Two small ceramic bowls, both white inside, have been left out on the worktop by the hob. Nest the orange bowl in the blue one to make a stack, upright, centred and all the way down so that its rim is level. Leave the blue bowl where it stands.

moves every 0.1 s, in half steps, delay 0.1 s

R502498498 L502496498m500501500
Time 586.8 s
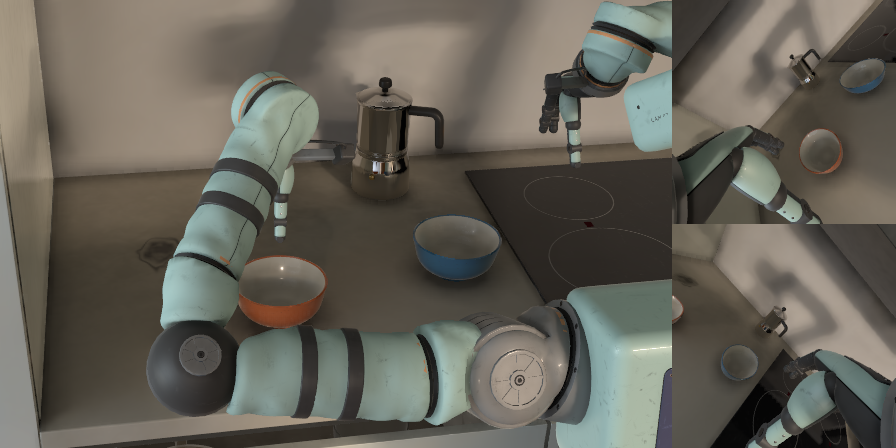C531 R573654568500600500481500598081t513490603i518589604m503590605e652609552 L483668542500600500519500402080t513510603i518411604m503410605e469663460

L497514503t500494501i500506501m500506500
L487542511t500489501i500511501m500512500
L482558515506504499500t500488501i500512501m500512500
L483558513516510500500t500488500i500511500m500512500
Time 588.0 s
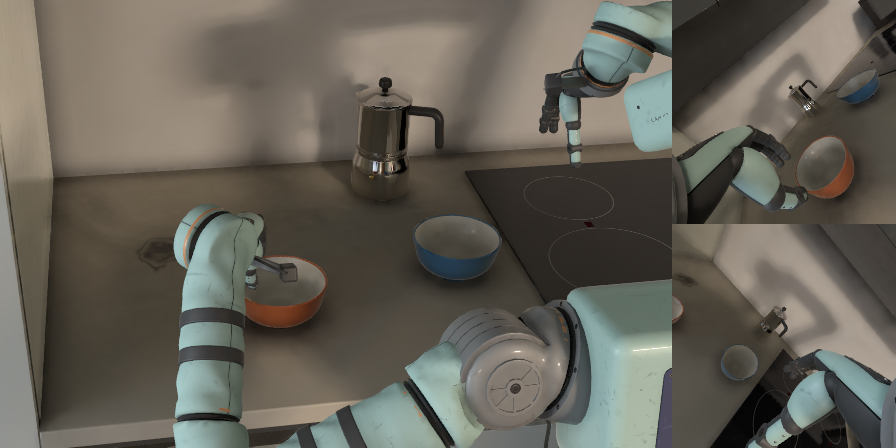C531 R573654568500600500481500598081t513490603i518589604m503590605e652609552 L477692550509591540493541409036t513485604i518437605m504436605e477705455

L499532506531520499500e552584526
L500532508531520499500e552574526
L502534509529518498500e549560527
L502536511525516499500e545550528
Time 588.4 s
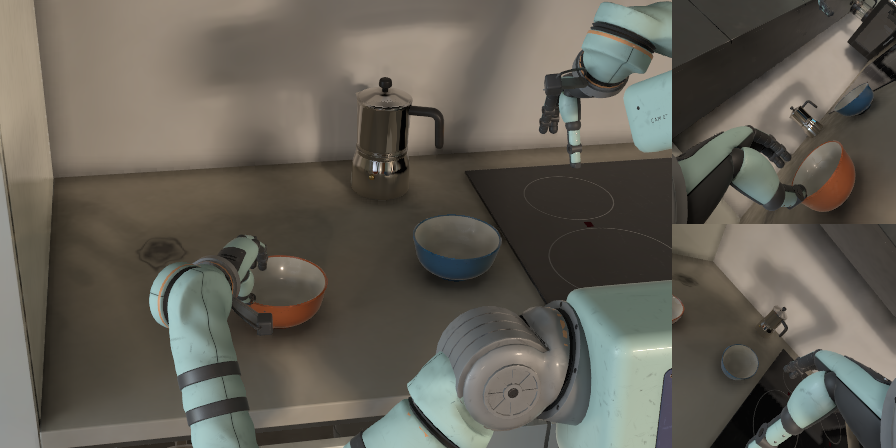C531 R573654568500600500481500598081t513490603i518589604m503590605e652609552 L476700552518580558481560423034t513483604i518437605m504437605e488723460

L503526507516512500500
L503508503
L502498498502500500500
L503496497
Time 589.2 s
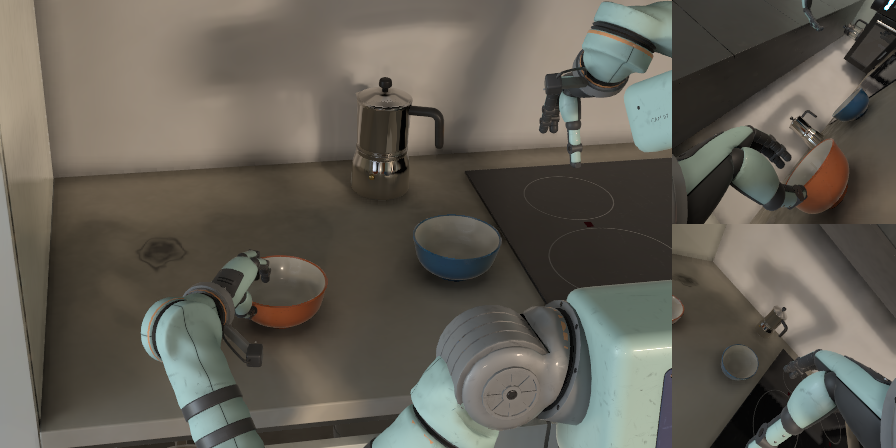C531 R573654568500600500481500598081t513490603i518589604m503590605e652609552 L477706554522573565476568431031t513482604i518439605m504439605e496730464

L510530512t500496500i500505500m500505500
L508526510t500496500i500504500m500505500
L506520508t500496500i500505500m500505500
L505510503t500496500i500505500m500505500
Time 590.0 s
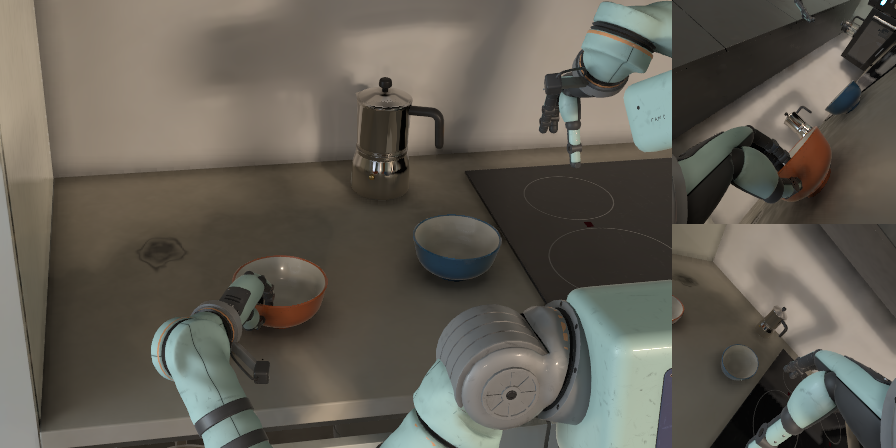C531 R573654568500600500481500598081t513490603i518589604m503590605e652609552 L479714558522573565476568431010t513473604i518450605m504451605e501734466

Lt500495500i500505500m500500499
Lt500495500i500506500m500499499
Lt500495498i500504498m500503498
Lt502485494i499511494m500508497
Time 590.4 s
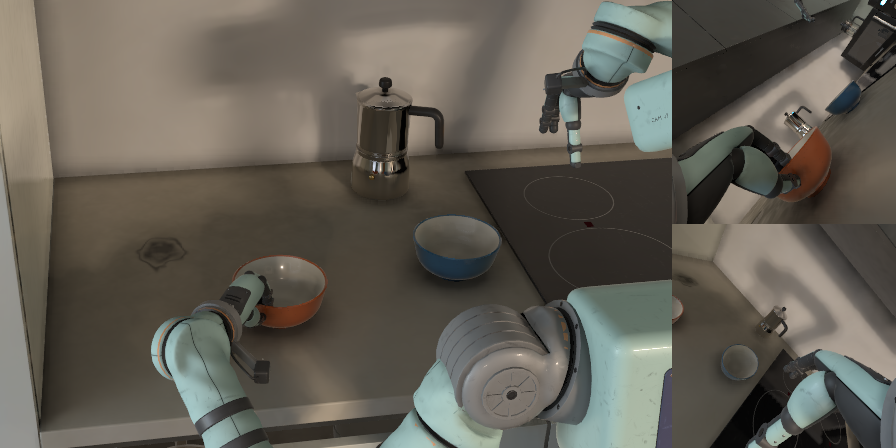C531 R573654568500600500481500598081t513490603i518589604m503590605e652609552 L479714558522573565476568431005t513470605i518453606m504452605e500734466

Lt503477489i498516491m500510496
Lt502481492i499512494m500507497
L502496498500500500500i498511495
Lt502483493m501507497
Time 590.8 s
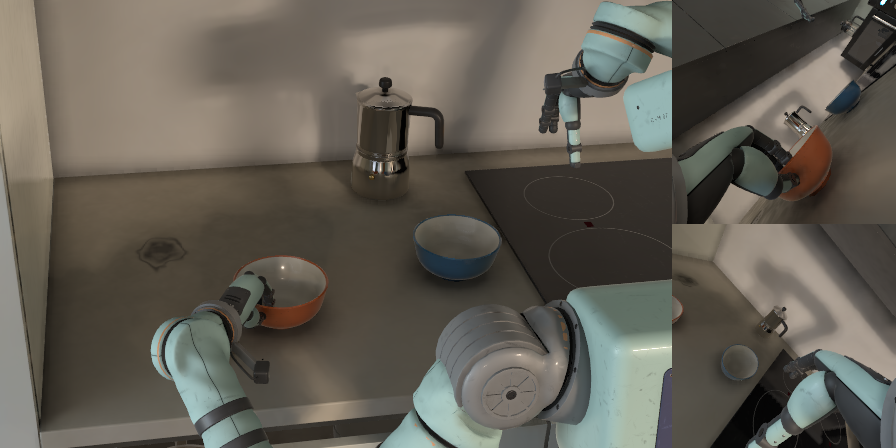C531 R573654568500600500481500598081t513490603i518589604m503590605e652609552 L479714558522573564476568431001t513469604i520456605m503454605e501734466

hold
hold
L503492497
hold
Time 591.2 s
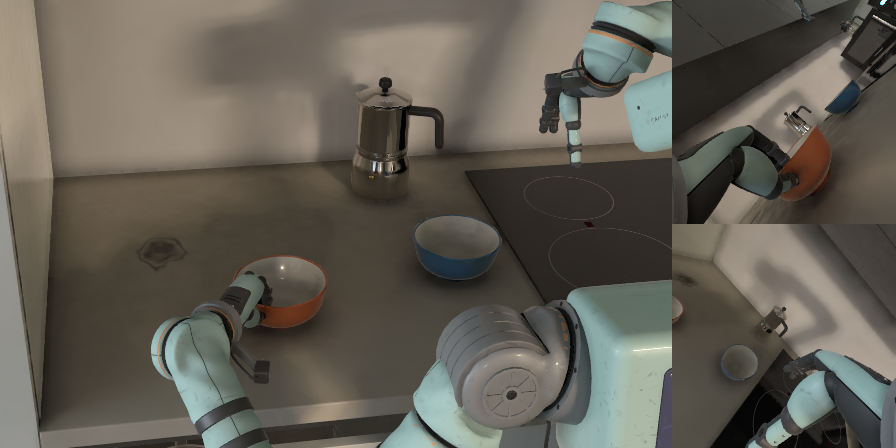C531 R573654568500600500481500598081t513490603i518589604m503590605e652609552 L479714558522573564476568431001t512468604i517455605m504453605e500734466

hold
hold
L502474498
L502450498500502500500e476482507
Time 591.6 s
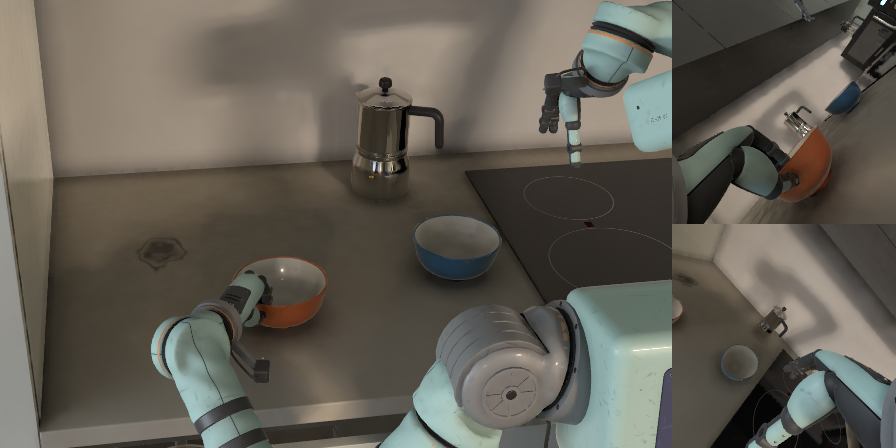C531 R573654568500600500481500598081t513490603i518589604m503590605e652609552 L479714557522573564476568431001t512468604i517455605m504454605e500734466

L504434499500510500500e460468514
L508422502502518498500e447456519
L521422517502526498500t503481492i500514494m500509496e444452532
L540430533502532498500t504479490i500515493m500510495
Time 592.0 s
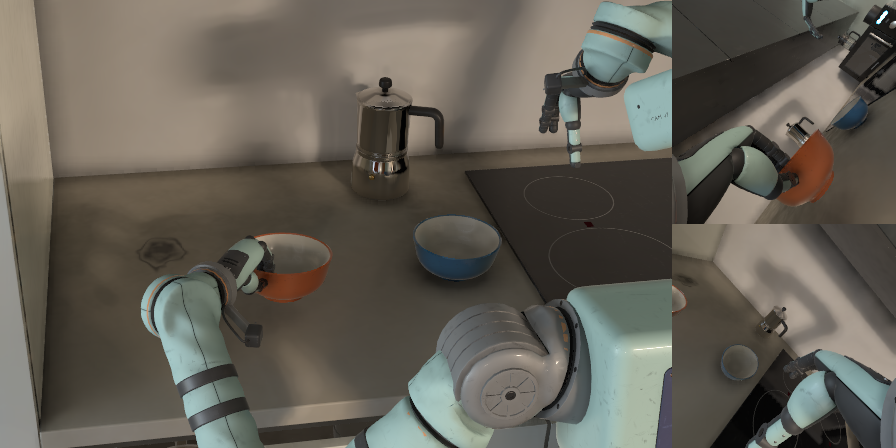C531 R573654568500600500481500598081t513490603i518589604m503590605e652609552 L480699558529573562470568433001t512468603i517455605m504454605e492727467

L554452545502536498500t504477488i499517491
L562476551502536498500m501510494
L564490551502536498500t503477489
L563494549502536498500
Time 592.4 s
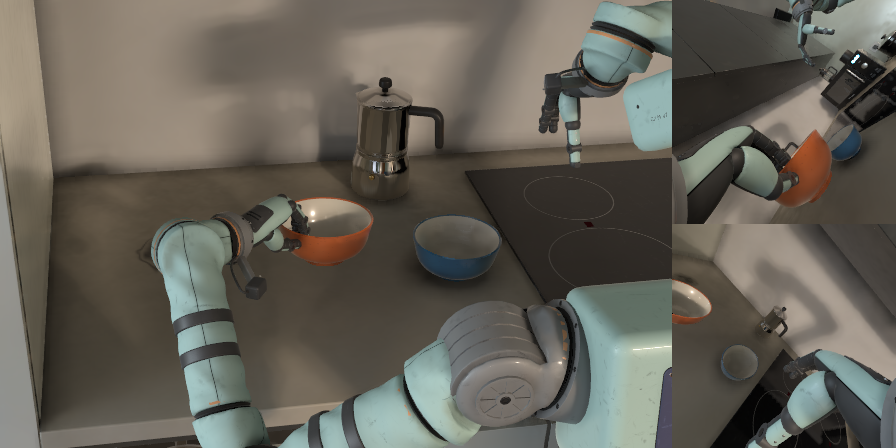C531 R573654568500600500481500598081t513490603i518589604m503590605e652609552 L490692567543573553455568442000t513468603i518456605m502455605e483719479

L561496548502536498500
L562496551502536498500e512488585
L564496553502536498500
L566496554502536498500
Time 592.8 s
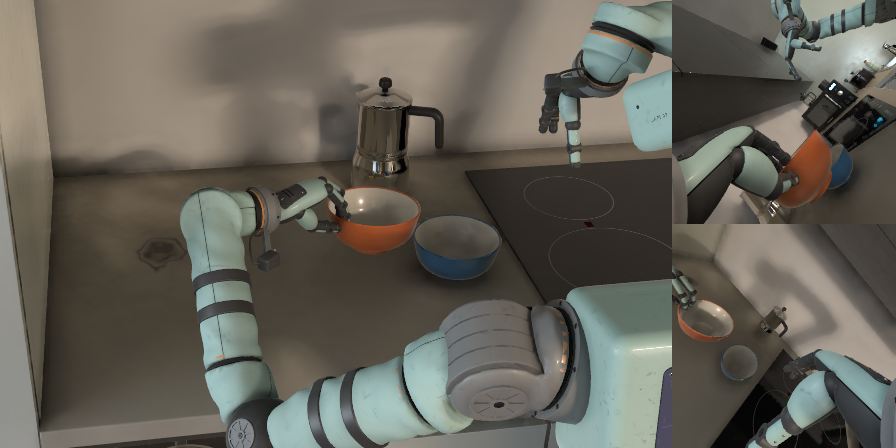C531 R573654568500600500481500598081t513490603i518589604m503590605e652609552 L505692580558572538440569459000t513468603i518456605m502455605e484715496

L568494554502536498500
L571494557502536498500
L570494555502530498500
L564496551502524498500
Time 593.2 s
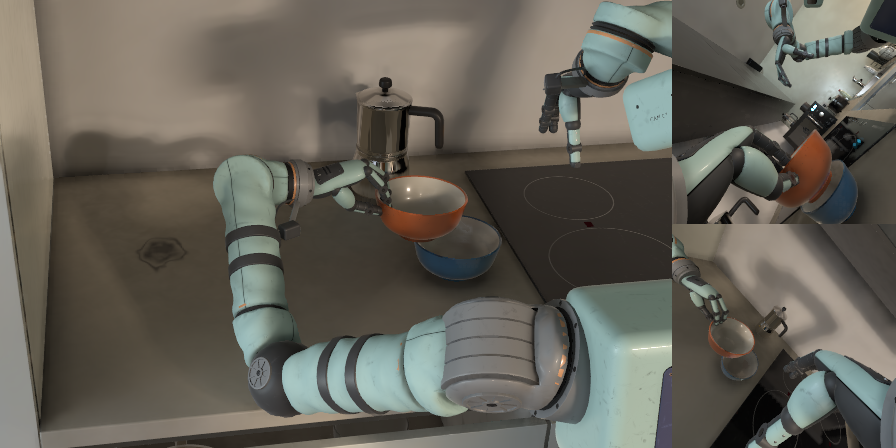C531 R573654568500600500481500598081t513490603i518589604m503590605e652609552 L518692591566571523433570476000t513468603i518456605m502455605e489709515

L556500543502518500500
L546504533500510500500
L531510519
L516512510
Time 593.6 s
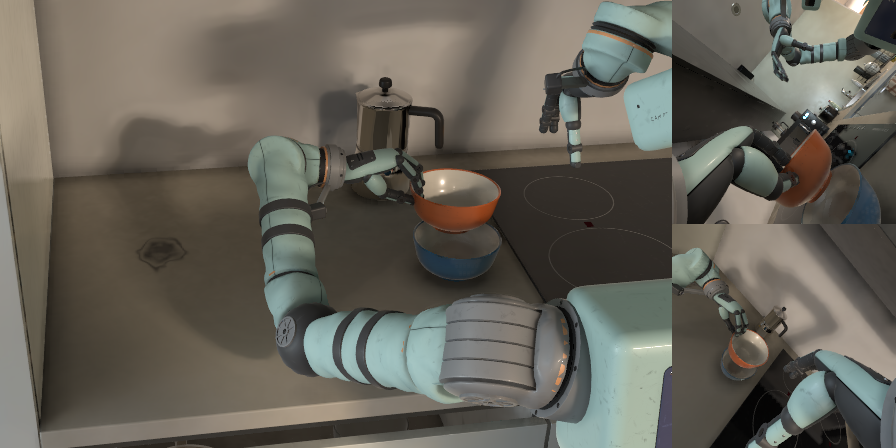C531 R573654568500600500481500598081t513490603i518589604m503590605e652609552 L530693600569571513430570486000t513468603i518456605m502455605e496704528

L508506502t502477489i498516492m502510494
hold
L502496498
L502496498
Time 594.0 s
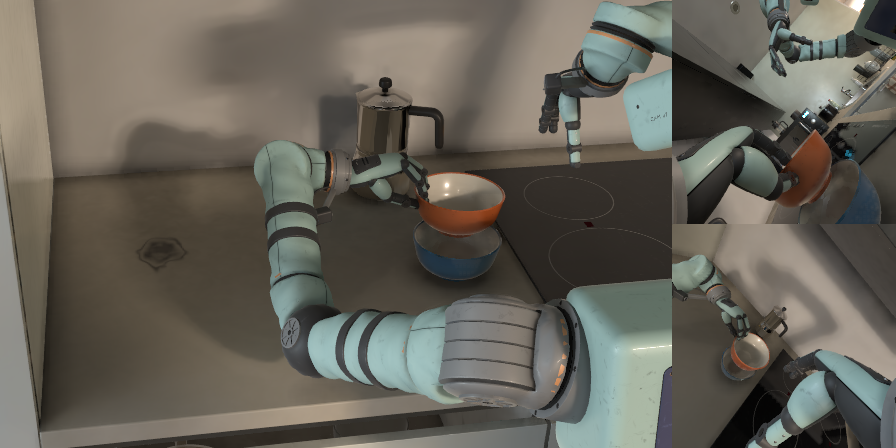C531 R573654568500600500481500598081t513490603i518589604m503590605e652609552 L532695602569571513430570486000t513468603i519456605m501455605e498705529

L503498497502500498500
L503510495503500497500
L504526493502500492500
L504536493502500492500
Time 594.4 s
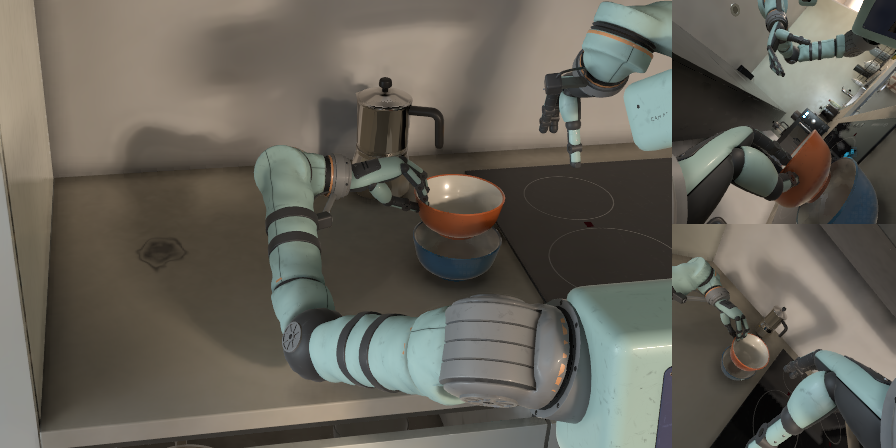C531 R573654568500600500481500598081t513490603i518589604m503590605e652609552 L533697602570570514431572487000t513468603i519456605m501455604e498706529

L503536495502500492500m503511493
L503530497
L505524497
L505522497
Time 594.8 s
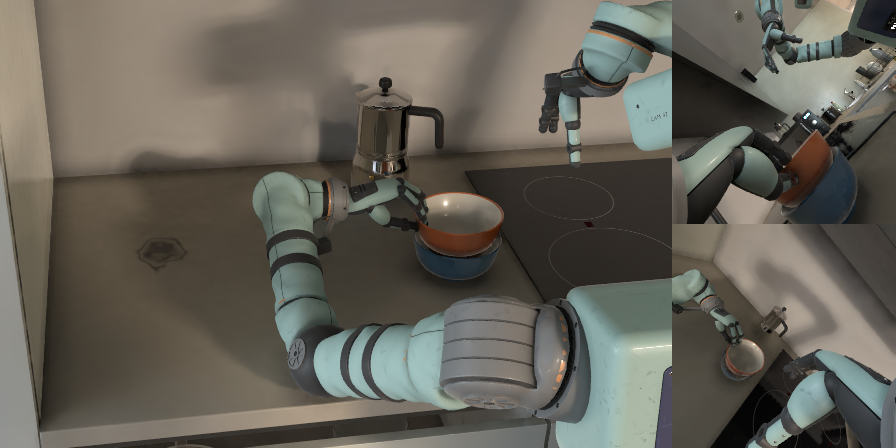C531 R573654568500600500481500598081t513490603i518589604m503590605e652609552 L533705601573567515434574488000t513468603i519456605m503455605e500711527

L503496497500500500500
R503496497
hold
hold
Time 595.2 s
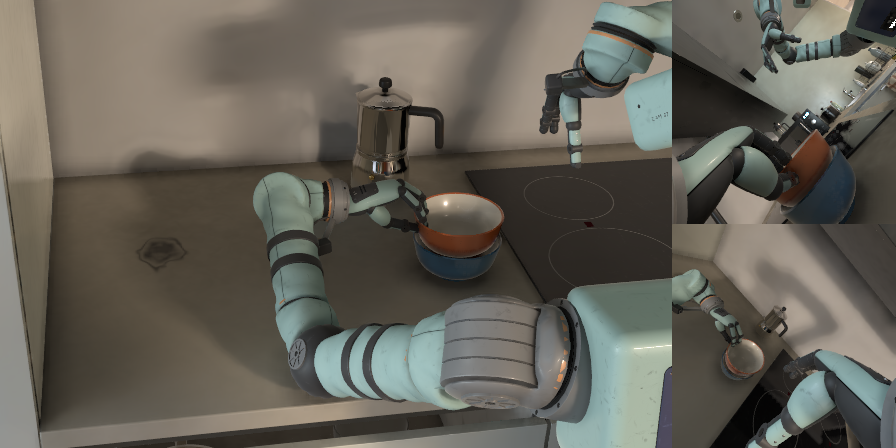C531 R573654568500600500481500598081t513490603i518589604m503590605e652609552 L533705601573567515434574488000t513468603i519456605m503455605e500711527

hold
L502494498
L502486498
L503480497
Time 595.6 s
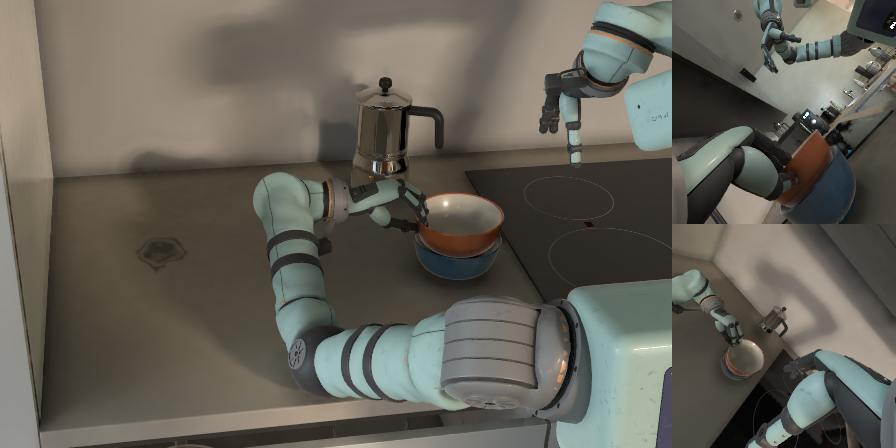C531 R573654568500600500481500598081t513490603i518589604m503590605e652609552 L533705601573567515434574487000t513468603i519456605m503455605e500711527

L500476498
hold
R505496497
hold
